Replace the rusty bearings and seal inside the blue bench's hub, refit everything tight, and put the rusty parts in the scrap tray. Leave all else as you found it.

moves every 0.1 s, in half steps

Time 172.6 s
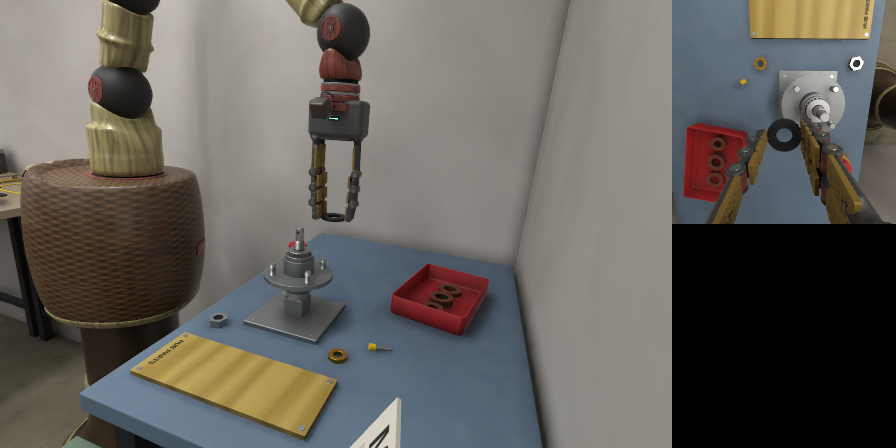C516 R504537411501600500404501530042e431406452

R409494509502484502500
R430516508500488502500
R459524505500494502500
R481516503500496502500
R493504503
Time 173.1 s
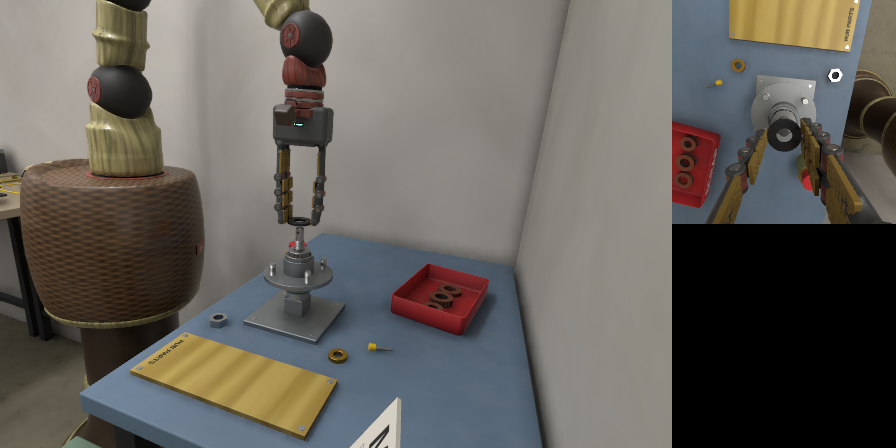C516 R491541412500600500402500522042e424403453

hold
hold
hold
hold
R500504500
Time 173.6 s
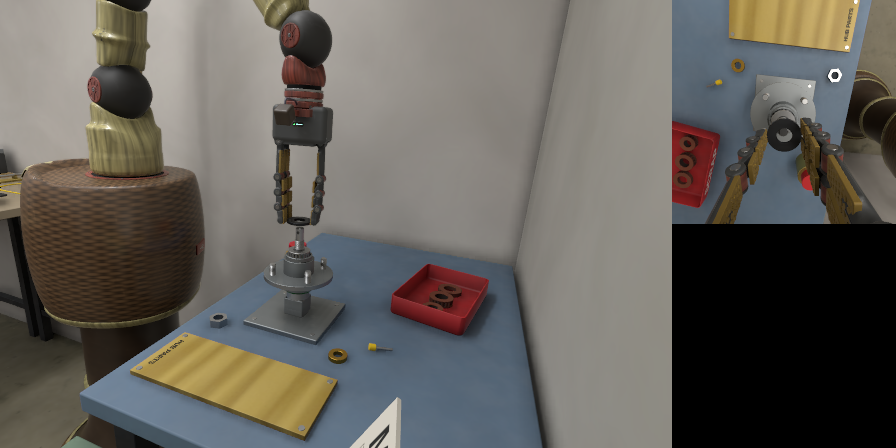C516 R491541412500600500402500522042e424403453

R500510500
R500520502
R500526502
R498528502
R498526502
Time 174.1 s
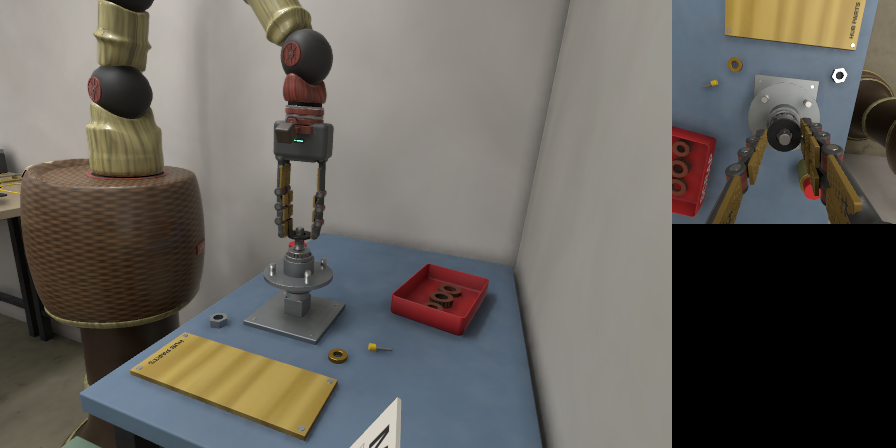C516 R491548412500600500402500522042e427406451

R497524504
R497522504
R498520502
R498518502
R498510502
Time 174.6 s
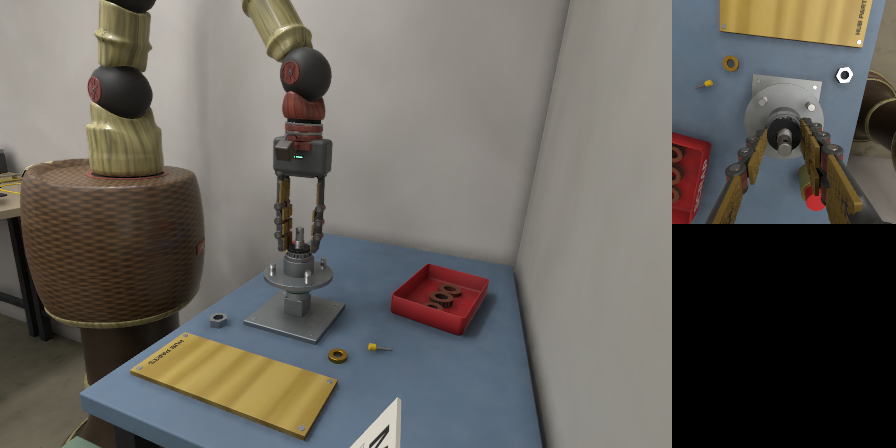C516 R491554412500600500402500522042e430409449

hold
hold
R498504502500500500512
hold
hold
hold
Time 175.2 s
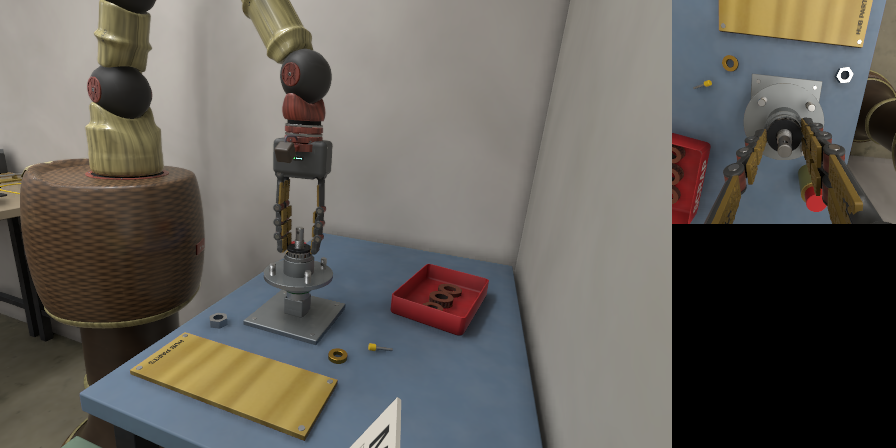C516 R491555412500600500402500522048e430409449

hold
hold
R495494503
hold
hold
hold
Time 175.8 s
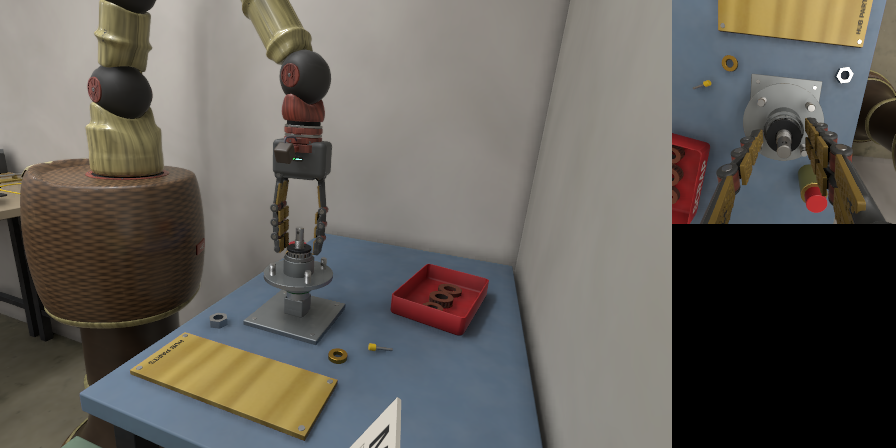C516 R491555412500600500402500522054e430409449

R498470502
R496440501500500498488
R486414498500496498500
R468412495500492500500
R438438483500484502500
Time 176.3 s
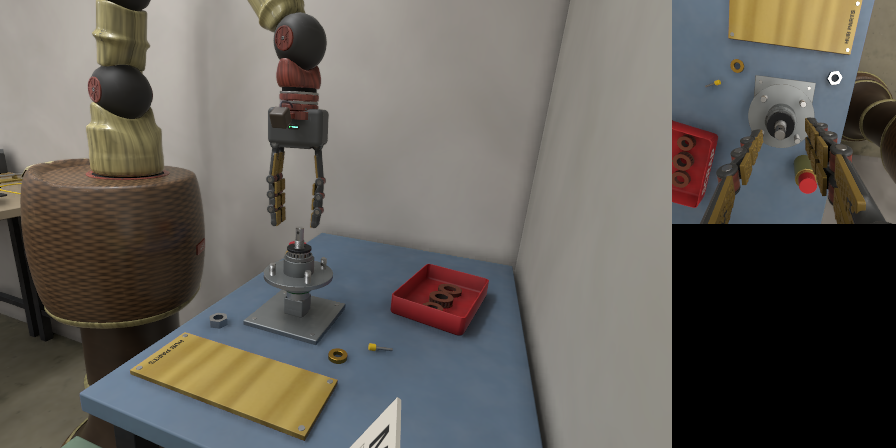C516 R488540411501600500402501519054e421402454

R411476475500478502500
R401516473500474500500
R409542474500470500500
R420568480500468502500
R436584483500466502500
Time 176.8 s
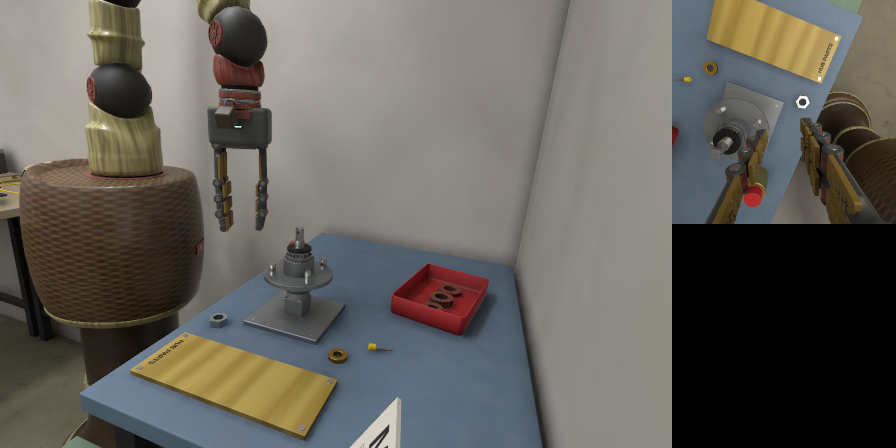C516 R465545404501600500400501494042e412400451

R451596490500466502500
R463600492498468502500
R472604497498472500500
R480600499498476500500
R487582502498482500500
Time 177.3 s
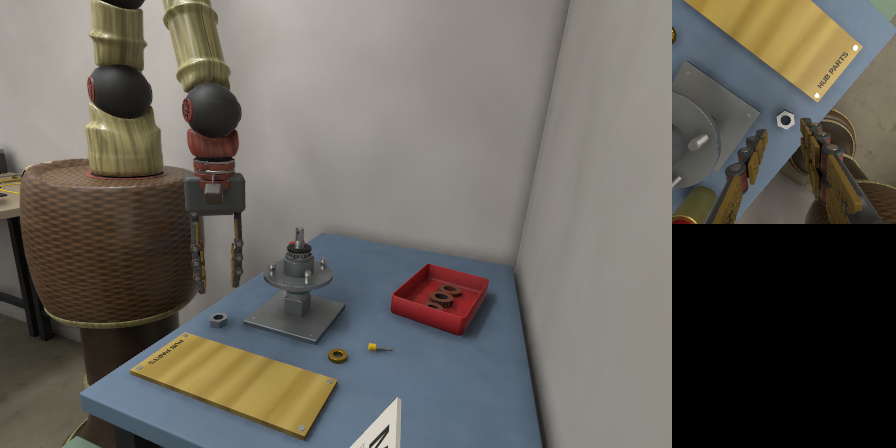C516 R457573401500600501406500467042e420412438

R496558501498488500500
R497528504
hold
hold
R498498502
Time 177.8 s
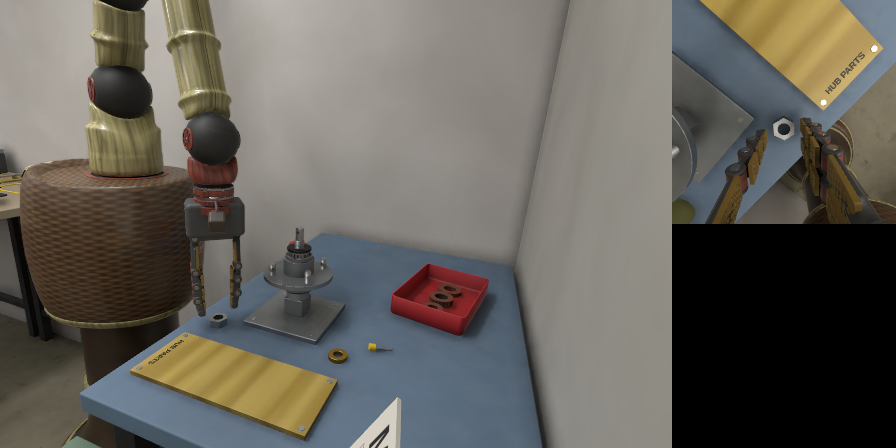C516 R456580401500600500408500462042e424417434

hold
hold
R500498500
hold
hold
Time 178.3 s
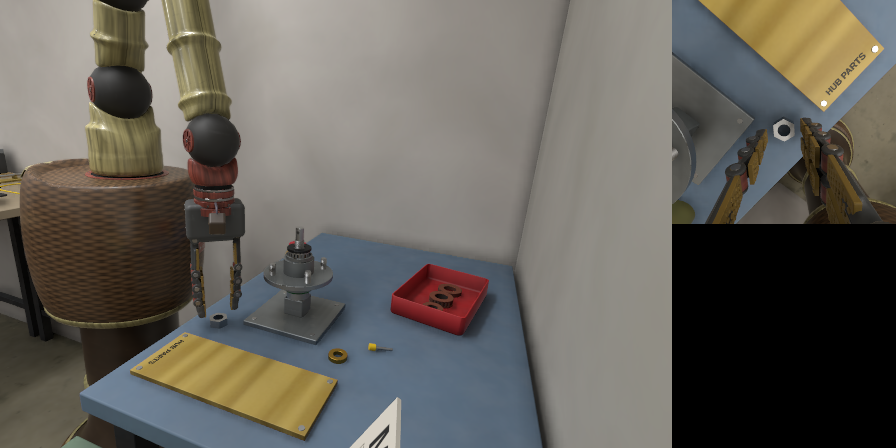C516 R456581401500600500407500462042e424418434

hold
R500512502
R500526502
R498530502
R498522502
